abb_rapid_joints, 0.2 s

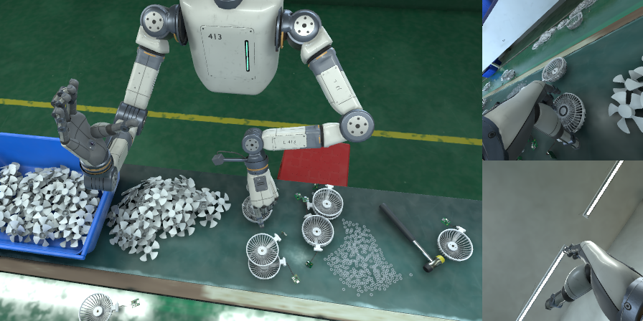R joints 42 19 -15 80 13 68 89, 440 -155 535, -14 74 65, 0 -66 75, 96, tips 15 -12 123, 21 106 124, 4 106 126, -12 107 122, -28 104 102. L joints 54 38 -93 119 18 -92 107, 386 104 37, 0 -1 -100, -94 -35 1, 72, tips 15 12 123, 15 -106 124, 6 -43 74, -10 -40 66, -21 -39 59. Torso joints 561. Camera 797 164 1006, -50 -12 -86, -14 99 -5
T_ROB_R: MoveAbsJ [41.5,19.0,-14.7,79.8,13.5,68.5,89.4], vmax, fine, tool0;
T_ROB_R: g_MoveTo 96.0;
T_ROB_R: Set_thumb [15.0,-12.4,122.7];
T_ROB_R: Set_index [20.9,106.3,123.9];
T_ROB_R: Set_middle [4.2,106.0,125.5];
T_ROB_R: Set_ring [-12.2,106.8,121.5];
T_ROB_R: Set_little [-28.4,104.2,102.3];
T_ROB_L: MoveAbsJ [54.3,38.4,-93.1,119.2,17.5,-92.1,106.6], vmax, fine, tool0;
T_ROB_L: g_MoveTo 72.2;
T_ROB_L: Set_thumb [15.3,12.4,123.0];
T_ROB_L: Set_index [15.5,-106.1,123.5];
T_ROB_L: Set_middle [6.3,-43.4,74.1];
T_ROB_L: Set_ring [-9.8,-40.3,65.7];
T_ROB_L: Set_little [-21.5,-39.1,59.4];
Set_torso [560.5];

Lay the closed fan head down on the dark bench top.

T_ROB_R: Set_thumb [15.1,-12.4,122.7];
T_ROB_R: Set_index [21.7,105.9,124.0];
T_ROB_R: Set_middle [4.2,106.2,125.5];
T_ROB_R: Set_ring [-12.1,107.1,121.5];
T_ROB_R: Set_little [-28.6,104.3,102.0];
T_ROB_L: MoveAbsJ [55.8,39.1,-91.2,122.2,20.0,-94.8,105.5], vmax, fine, tool0;
T_ROB_L: g_MoveTo 72.5;
T_ROB_L: Set_thumb [15.4,12.5,123.1];
T_ROB_L: Set_index [15.5,-106.2,123.9];
T_ROB_L: Set_middle [6.3,-43.5,74.2];
T_ROB_L: Set_ring [-9.9,-40.3,65.1];
T_ROB_L: Set_little [-20.6,-39.2,59.3];
